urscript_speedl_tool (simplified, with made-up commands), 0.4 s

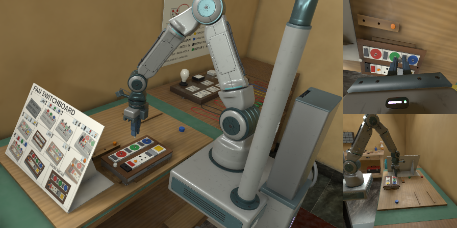R -81 635 974, -1 100 -1, 45 1 89, 12. Base. Camera 1578, 5 48 87, 99 -10 0

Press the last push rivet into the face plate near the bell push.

speedl(in_tool([-0.138, 0.139, 0.034, 0.00, 0.01, 0.53]), a=5)
rq_move(254)
set_base([0.000, 0.000, 0.000])
